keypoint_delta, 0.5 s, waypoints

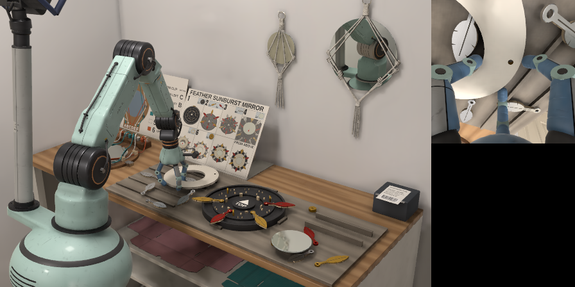R -166 914 1837, 6 100 0, -64 3 -77, 67, tips 0 -43 147, 35 20 146, -36 19 146. Base. Camera 950, -1 38 92, 100 2 0

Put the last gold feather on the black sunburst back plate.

R502471501497502502491498495t500501500i501501500m499501500 B500500500
